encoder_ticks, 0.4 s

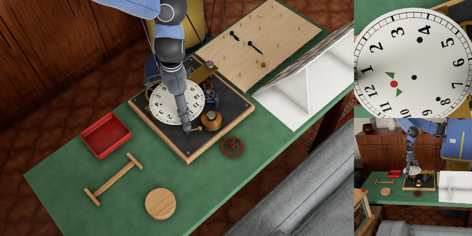R joints 128 42 -127 106 -75 26 -27, 738 -309 958, -5 0 -100, -99 10 5, 152, tips 0 -95 175, 15 95 176, -15 94 176. Torso joints 551. Camera 1396 -490 1929, -52 13 -84, 39 91 -10
3504,2521,605,3249,1194,2344,1746,152,0,-95,175,15,95,176,-15,94,176,551

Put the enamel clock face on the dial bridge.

3513,2529,629,3325,1199,2338,1815,152,0,-88,178,15,88,179,-15,87,178,550
